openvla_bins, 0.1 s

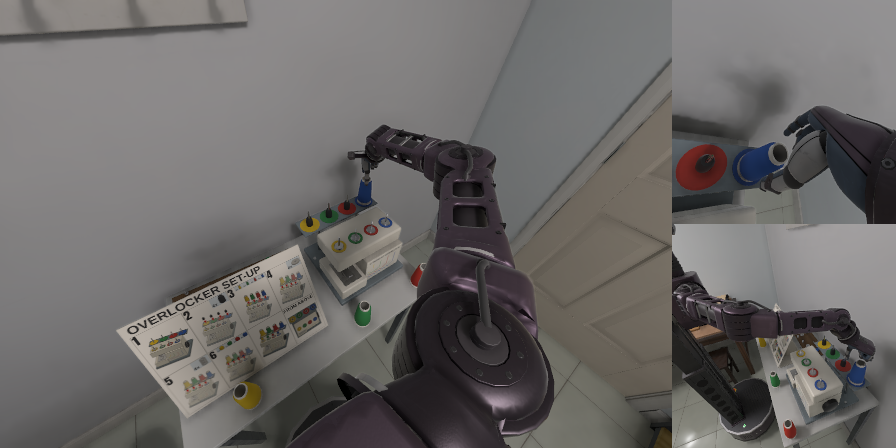R 102 -169 788, -1 69 73, -4 -72 69, 43, tips 12 1 105, 12 77 106, 5 36 59, -9 35 51, -18 33 46. Base. Head -45 46. Camera 756, 0 -69 -72

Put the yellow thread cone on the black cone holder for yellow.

119 130 114 126 118 117 136 128 128 128 128 128 128 128 128 128 128 128 128 128 129 130 128 128 128 128 128
